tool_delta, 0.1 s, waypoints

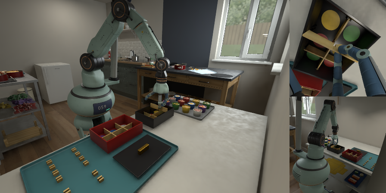R 94 335 792, -2 100 2, 75 2 -66, 70, tips 0 -111 126, 8 5 146, -7 4 145. Base. Camera 1194, 0 33 94, 100 0 0

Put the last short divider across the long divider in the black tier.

R499500517500500500486t500500500i491499496m509499496 B500500500
